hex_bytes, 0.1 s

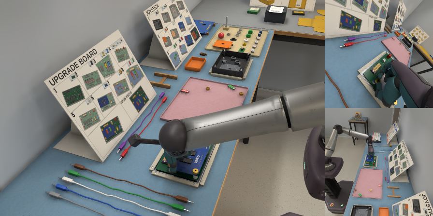R 12 664 651, 0 100 0, 8 0 100, 2, tips 14 34 106, 19 59 109, 6 45 69, -9 41 62, -22 40 56. Base. Camera 693, -2 57 82, 100 3 0

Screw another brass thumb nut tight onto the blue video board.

800800800800800800ED58047F08007FE8197FF800800800800800800800800800800800800
